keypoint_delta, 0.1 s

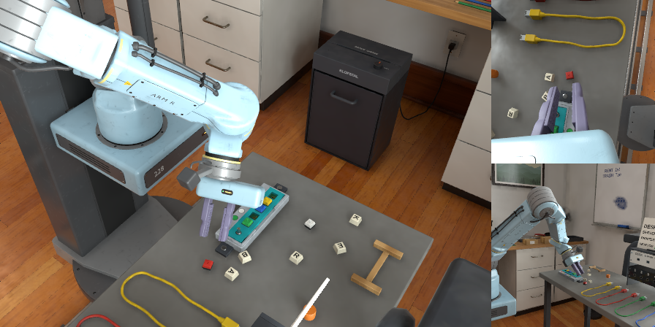R -62 653 526, -19 75 -64, -96 0 29, 21. Camera 1529, 0 69 72, 100 0 0

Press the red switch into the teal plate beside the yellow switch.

R497503496502500498502500498
